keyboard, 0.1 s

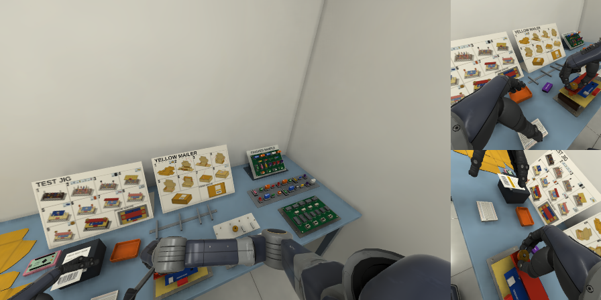R -232 612 223, 0 100 -1, -84 0 54, 19, tips 14 29 125, 24 62 126, 7 64 125, -10 42 56, -22 42 51. L -415 568 161, 53 83 19, 6 19 -98, 96, tips 15 12 123, 21 -106 124, 4 -106 125, -13 -107 122, -28 -104 102. Base. Camera 715, 0 53 85, 100 0 0

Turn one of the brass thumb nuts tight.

R> e12 x15
